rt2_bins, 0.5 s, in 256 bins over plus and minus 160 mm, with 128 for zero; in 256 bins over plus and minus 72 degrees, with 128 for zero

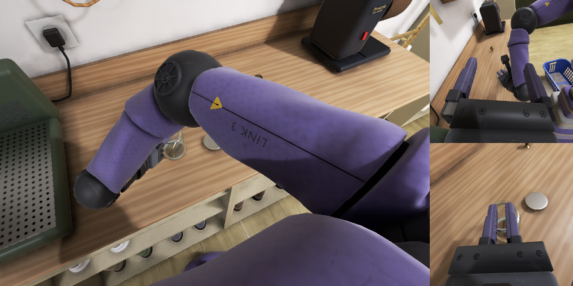R 389 -60 95, 56 -77 -31, -81 -59 0, 12. L 318 141 334, 9 -99 -7, -94 -6 -34, 68. Camera 102 -30 460, 48 -25 -84, -46 -89 0

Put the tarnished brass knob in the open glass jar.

0 137 103 147 135 136 135 54 128 128 128 128 128 128 0
